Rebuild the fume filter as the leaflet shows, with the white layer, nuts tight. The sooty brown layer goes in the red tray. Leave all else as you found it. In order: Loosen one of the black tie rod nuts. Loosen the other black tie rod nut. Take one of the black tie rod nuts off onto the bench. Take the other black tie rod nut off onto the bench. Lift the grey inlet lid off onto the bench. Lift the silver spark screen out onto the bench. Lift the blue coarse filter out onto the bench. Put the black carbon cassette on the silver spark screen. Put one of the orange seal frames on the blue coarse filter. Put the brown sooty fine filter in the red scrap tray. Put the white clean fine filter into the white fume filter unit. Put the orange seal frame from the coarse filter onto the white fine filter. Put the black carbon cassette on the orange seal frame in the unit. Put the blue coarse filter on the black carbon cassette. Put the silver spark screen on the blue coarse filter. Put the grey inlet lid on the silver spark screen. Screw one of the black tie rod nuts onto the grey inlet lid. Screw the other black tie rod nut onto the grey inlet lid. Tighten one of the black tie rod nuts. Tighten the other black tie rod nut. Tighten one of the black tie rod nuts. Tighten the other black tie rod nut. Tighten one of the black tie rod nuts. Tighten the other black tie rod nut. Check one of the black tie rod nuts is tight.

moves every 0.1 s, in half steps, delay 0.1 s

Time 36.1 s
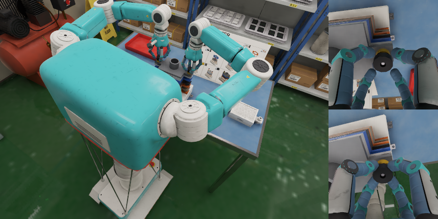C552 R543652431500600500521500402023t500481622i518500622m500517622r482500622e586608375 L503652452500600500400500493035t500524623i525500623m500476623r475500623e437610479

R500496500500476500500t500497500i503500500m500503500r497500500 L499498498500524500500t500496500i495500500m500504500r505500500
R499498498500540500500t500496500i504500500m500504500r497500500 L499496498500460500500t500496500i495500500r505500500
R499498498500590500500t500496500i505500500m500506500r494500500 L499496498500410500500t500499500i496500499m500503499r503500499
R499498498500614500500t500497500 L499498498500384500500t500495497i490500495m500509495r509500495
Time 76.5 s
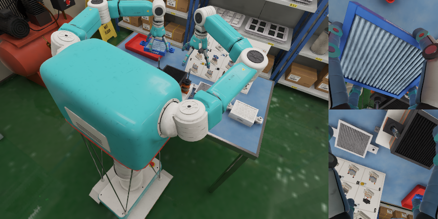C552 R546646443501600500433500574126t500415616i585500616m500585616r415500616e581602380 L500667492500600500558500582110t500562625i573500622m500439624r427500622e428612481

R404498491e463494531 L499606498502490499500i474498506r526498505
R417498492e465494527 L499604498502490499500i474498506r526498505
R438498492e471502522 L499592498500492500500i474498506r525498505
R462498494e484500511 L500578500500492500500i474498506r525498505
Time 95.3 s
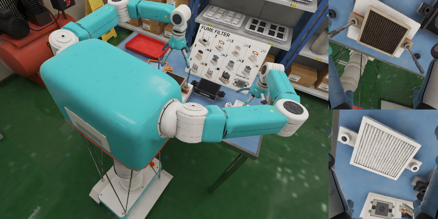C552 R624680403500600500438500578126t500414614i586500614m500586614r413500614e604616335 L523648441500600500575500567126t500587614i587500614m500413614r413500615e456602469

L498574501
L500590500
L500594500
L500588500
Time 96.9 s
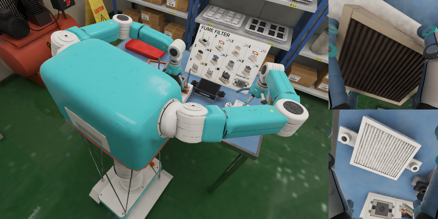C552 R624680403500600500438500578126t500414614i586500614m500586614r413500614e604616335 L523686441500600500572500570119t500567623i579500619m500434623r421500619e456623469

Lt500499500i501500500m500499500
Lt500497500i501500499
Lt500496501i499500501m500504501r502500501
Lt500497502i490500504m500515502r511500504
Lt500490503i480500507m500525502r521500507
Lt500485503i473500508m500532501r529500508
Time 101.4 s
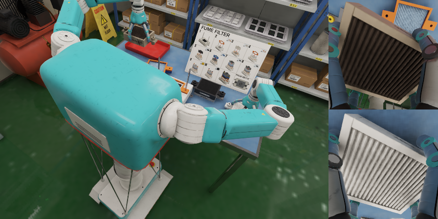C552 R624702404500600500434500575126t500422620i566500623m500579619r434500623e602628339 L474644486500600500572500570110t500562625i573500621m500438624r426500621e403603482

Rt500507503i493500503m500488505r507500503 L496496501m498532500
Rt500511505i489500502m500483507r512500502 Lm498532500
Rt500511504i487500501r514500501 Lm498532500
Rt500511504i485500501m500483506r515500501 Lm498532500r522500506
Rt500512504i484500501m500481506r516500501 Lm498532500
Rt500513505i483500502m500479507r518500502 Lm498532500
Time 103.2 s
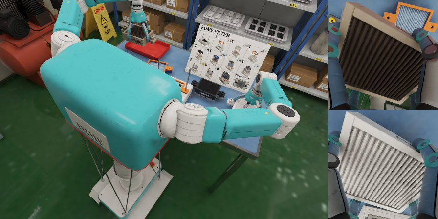C552 R624693404500600500434500575126t500426622i561500624m500574621r438500624e603623337 L474644487500600500572500570110t500562625i573500621m500438624r426500621e402602482

Lm498532500r522501506
R499496498 Lm498532500r522501506
Lm498532500r522501506
Lm498532500r522501506
Rm500471507 Li480501506m498532500r522501506
R497490499 Li480501506m498533500r522501506
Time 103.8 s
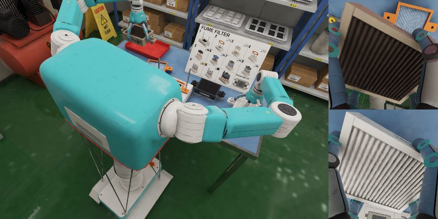C552 R624691404500600500434500575126t500426622i561500624m500574621r438500624e603621337 L474644487500600500572500570110t500562625i573500621m500438624r426500621e402602482

R493480497 Li480501506m498533500r522501506
R486462497 Li480501506m498533500r522501506
R476438497 Li480501506m498532500r522501506
R466418497 Li480501506m498532500r522501506
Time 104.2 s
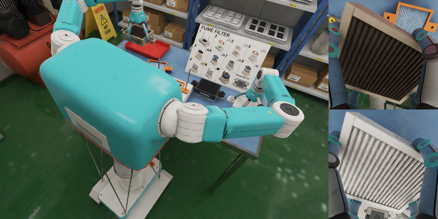C552 R622686404500600500434500575126t500426622i561500624m500575621r438500624e603620336 L474644487500600500572500570110t500562625i573500621m500438624r426500621e402602482

R461406496 Li480501506m498532500r521501506
R461404496500498500500 Li480501506m498533500r521501506
R465412495 Li480501506m498533500r521501506
R471430496e499464496 Li480501506m498532500r521501506e500502500
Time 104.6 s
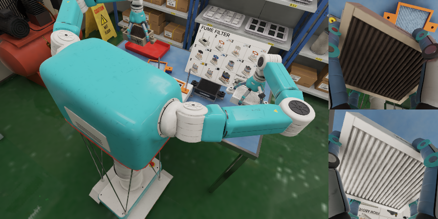C552 R614667403500600500433500575126t500426622i561500624m500575621r438500624e604611332 L474644487500600500572500570110t500562625i573500621m500438624r426500621e402602482

R481452496 Li480501506m498532500r521501506
R489474498i470501500m500472507r531501501 Li480501506m498533500r521501506
R496486498 Li480501506m498533500r521501506
Li480501506m498533500r521501506
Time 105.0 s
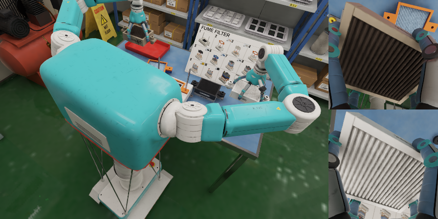C552 R610659403500600500433500575126t500426622i561500624m500575621r438500624e604606332 L474644487500600500572500570110t500562625i574500621m500438624r426500621e402602482

R499496498 Li480501506m498533500r521501506
Li480501506m498533500r521501506
R498498501 L497496499i480501506m498533500r521501506
L496496498i480501506m498533500r521501506 B500500498
R497496502 L494496499500498500500i480501506m498533500r521501506 B500500496
R496496505 L493496497i480501506m498533500r521501506 B500500492
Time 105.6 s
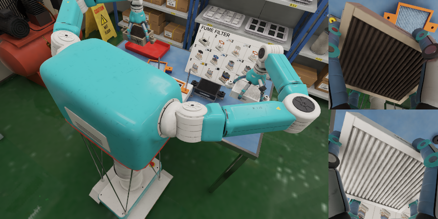C552 R610659404500600500433500575126t500426622i561500624m500575621r438500624e604606332 L473644487500600500572500570110t500562625i574500621m500438624r426500621e402602482

R496496505 L493496497i480501506m498533500r521501506 B500500489
R496496505500498500500 L490496497500498500500i480501506m498533500r521501506 B500500487
R494496512500496500500 L486496498500496500500i480501506m498533500r521501506 B500499485
R491496519502494499500 L480496500500496500500i480501506m498533500r521501506 B500499483
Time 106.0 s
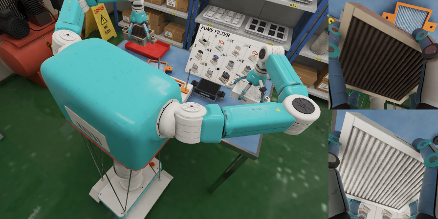C552 R611659402500600500435500576126t500426622i561500624m500575621r438500624e603606330 L475644487500600500572500569110t500562625i574500621m500438624r426500621e403602483

R491494522502494499500 L477496499500496500500i480501506m498533500r521501506 B500498482
R491494527500494500500 L473496498500494500500i480502505m498533500r521502506 B500497482
R489496531500494500500i470501500m500473507r531501500 L470496498500492500500i480502505m498533500r521502506 B500496480
R488498533500494500500 L468496498500492500500i480502505m498533500r521502506 B500496479
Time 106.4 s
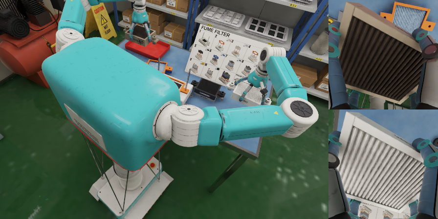C552 R611659400500600500436500576126t500426622i561500624m500575621r438500624e601607328 L477644487500600500573500568110t500562625i573500621m500438624r426500621e404602486

R488496533500492500500 L466496497500494500500i481502506m498533500r521502506 B500495478
R489496536500492500500i470501500r531501500 L465494499500492500500i481502506m498533500r521502506 B500494477
R488496540501492499500i470501500r531501500 L462496499500492500500i481502506m498533500r521502506 B500493476
R487496542501490499500i470501500r531501500 L460496498500492500500i480502506m498533500r521502506 B500492475
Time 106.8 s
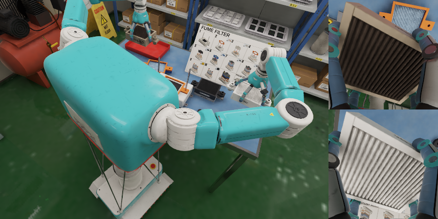C552 R611659399500600500436500577126t500426622i561500624m500575621r438500624e597608328 L477643487500600500574500567110t500562625i573500621m500438624r426500621e405601489

R486496541500490500500i470501500r531501500 L460496499500490500500i480502506m498533500r521502506 B501491475
R487496541500492500500i470501500r531501500 L462496498500490500500i480502506m498533500r521502506 B501490474
R486496543500492500500t500517505i470501500m500474507r531501500 L460498500500490500500i480502505m498533500r521502506 B501489476
R484496543501490499500i470501500r531501500 L458496498500492500500i481502505m498533500r521502506 B502488475
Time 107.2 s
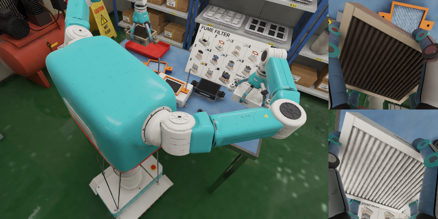C552 R611659398500600500437500577126t500426622i561500624m500575621r438500624e593609328 L478644487500600500574500567110t500562625i573500621m500438624r426500621e405599492

R485494540501490499500i470502500r531502500 L457494496500492500500i481502505m498533500r521502506 B502487475
R487496542500492500500i470502500r532502500 L462496498500490500500i481502506m498533500r521502506 B502486477
R485496542500492500500i470502500r532502500 L460496500500490500500i481502506m498533500r521502506 B503485476
R487496538500492500500i470502500r531502500 L462496499500492500500i481502506m498533500r521502506 B504484478
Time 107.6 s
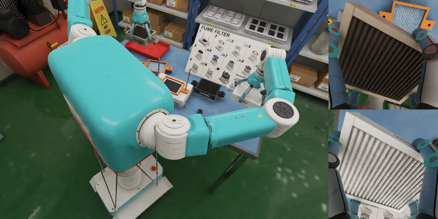C552 R611659398500600500436500577126t500426622i561500624m500575621r438500624e588609329 L477644487500600500574500567110t500562625i573500621m500438624r426500621e405597493

R489498540500490500500i470502500r531502500 L463498499500492500500i481502506m498533500r521502506 B504483482
R487496540501490498500i470502500r531502500 L461496498500492500500i481502505m498533500r521502506 B503482485
R484494538501492498500i470502500r532502500 L460496497500492500500i481502505m498533500r521502506 B503482487
R486494532501494498500i470502500r532502500 L465496497500492500500i481502505m498533500r520502506 B503481486
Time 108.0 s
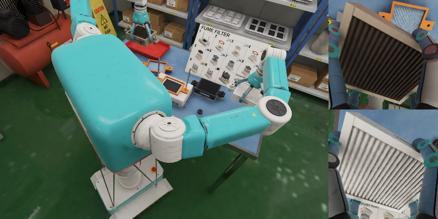C552 R611659399500600500436500577126t500426622i561500624m500575621r438500624e584609332 L477644487500600500574500568110t500562625i574500621m500438624r426500621e404594494

R493498524500494500500i469502500r532502500 L477496498500494500500i481502505m498533500r521502506 B503481488
R493498520i469502500m500475507r531502500e493492524 L481496499500496500500i481502505m498533499r521502505 B502480490
R493494517500496500500i469502500r531502501 L480496498500496500500i481502505m498533499r521502505e482490490 B502480492
R491492513i469502500r531502500 L479496498500496500500i481502506m497533500r520502506 B503479493
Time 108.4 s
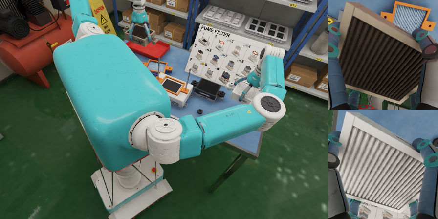C552 R610659401500600500435500576126t500426622i561500624m500575621r438500624e581609335 L475644487500600500573500569110t500562625i573500621m500438624r426500621e402592494

R495494511501498498500i469502500r532502500 L489496498t499486502i481502506m497533500r520502506
R497502512500496500500i469502500r532502500 L489498498500498500500i481502505m497533500r520502506
R494496513i469502500r531502501 L486496500501496498500i481502505m497533500r520502506
R493494510500498500500i469502500r531502501 L487496498i481502505m497533500r520502506
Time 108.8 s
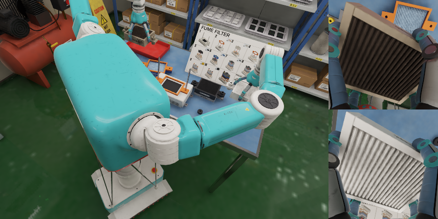C552 R610659402500600500434500576126t500426622i561500624m500575621r438500624e580608336 L475644487500600500572500569110t500562625i573500621m500438624r426500621e402590494

Ri469502500r532502500 L494496498i482502505m497534500r521502506
Ri469502500r532502500 Li482502505m497534500r521502506
R498496499i469502500r532502500 Li482503505m497534500r521503506
Ri469502500r532502500 Li482503505m497534500r520503506
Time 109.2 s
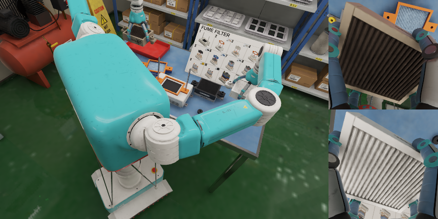C552 R610659403500600500434500575126t500426622i561500624m500575621r438500624e579608338 L473644487500600500571500570110t500562625i573500621m500438624r426500621e400589493

R498496496i469502500r532502500 Li482503505m497534500r520503506
R501496496i469502500r532502500 L501496498i482503505m497534500r520503506
Ri469502500r532502500 Li482503505m497534499r520503506
R497496501i469502500r532502500 L498500503i482503505m497534499r520503505 B500500500
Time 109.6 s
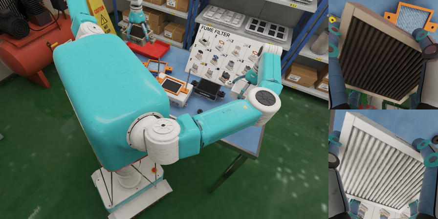C552 R610659403500600500433500575126t500426622i561500624m500575621r438500624e579608338 L473643487500600500571500570110t500562625i573500621m500438624r426500621e400589492

Ri469502500m501476506r532502500 L497506512t499486501i482503505m497534499r520503505
R496494495i469503500r532503500 L500516529t499486501i482503505m497534499r520503505
Ri469503500r532503500 L510530550i482503505m497534499r520503506
Ri469503500r532503500 L514544569t499486502i482503505m497534499r520503506
